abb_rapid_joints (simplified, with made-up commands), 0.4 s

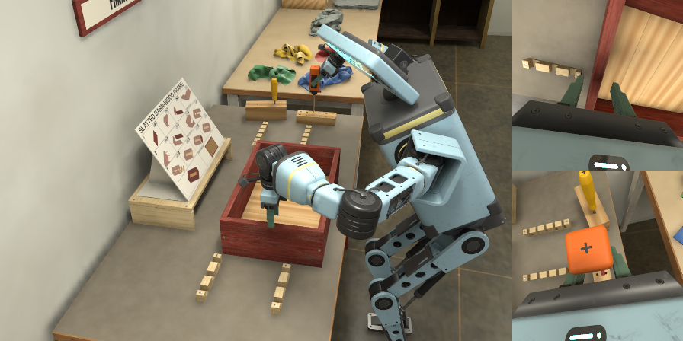R joints 135 119 -91 113 86 -63 2, 370 -640 198, 64 -10 -76, -14 -99 1, 42. L joints 132 58 -96 108 -82 92 41, 490 307 167, 0 0 -100, -14 -99 0, 50. Torso joints 368. Base. Camera 390 1494 1117, 10 -83 -55, -99 -10 -3
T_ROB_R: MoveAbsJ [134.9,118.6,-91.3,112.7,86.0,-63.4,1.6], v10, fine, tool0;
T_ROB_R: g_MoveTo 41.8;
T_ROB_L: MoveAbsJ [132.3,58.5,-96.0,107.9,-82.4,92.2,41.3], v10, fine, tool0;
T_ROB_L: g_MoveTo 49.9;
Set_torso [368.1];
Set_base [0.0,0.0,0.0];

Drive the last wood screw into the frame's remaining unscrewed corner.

T_ROB_R: MoveAbsJ [134.6,117.6,-87.6,112.0,87.5,-66.8,1.9], v50, fine, tool0;
T_ROB_R: g_MoveTo 31.9;
T_ROB_L: MoveAbsJ [130.1,44.6,-95.1,83.8,-83.2,92.5,31.1], v300, fine, tool0;
Set_base [-0.1,-0.1,0.0];
